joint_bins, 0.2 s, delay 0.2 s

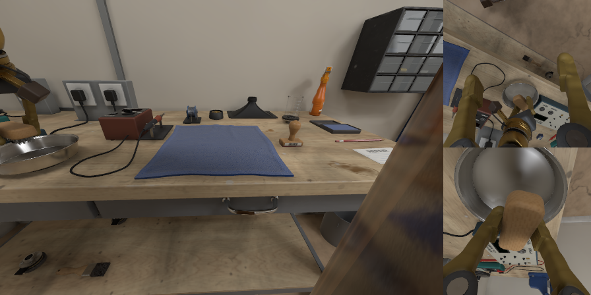R joints 114 -18 15 49 -10 -44 6, 652 8 80, 32 12 -94, -35 94 0, 32. L joints 156 -6 30 95 -9 -61 34, 429 42 237, 0 0 -100, 0 100 0, 100. Torso joints 400. Camera 151 -68 193, 60 -66 -45, -74 -67 1

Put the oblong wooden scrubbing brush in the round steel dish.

119 126 125 125 127 133 130 1 128 128 128 128 128 128 128 255 128
